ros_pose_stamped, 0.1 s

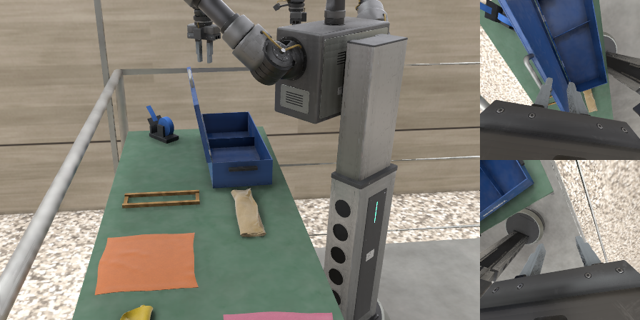R 500 -328 400, 0 0 -100, 65 -76 0, 60. L 471 191 400, 0 -1 -100, -94 -34 1, 30. Base. Camera -894 1267 786, 67 -61 -41, -67 -74 0
right_pose: {position: {x: 0.5001, y: -0.3276, z: 0.4004}, orientation: {x: -0.938, y: -0.348, z: 0.001, w: 0.000}}
right_gripper: {position: 0.0597}
left_pose: {position: {x: 0.4706, y: 0.1912, z: 0.3998}, orientation: {x: 0.819, y: -0.574, z: 0.000, w: 0.003}}
left_gripper: {position: 0.0299}
base: {forward: 0.0000, left: 0.0000, turn_left: 0.000}

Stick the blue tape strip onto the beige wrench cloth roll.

right_pose: {position: {x: 0.4966, y: -0.3275, z: 0.4020}, orientation: {x: -0.938, y: -0.348, z: 0.000, w: 0.000}}
left_pose: {position: {x: 0.4670, y: 0.1914, z: 0.4013}, orientation: {x: 0.819, y: -0.574, z: 0.001, w: 0.002}}
base: {forward: 0.0426, left: 0.0000, turn_left: -0.001}
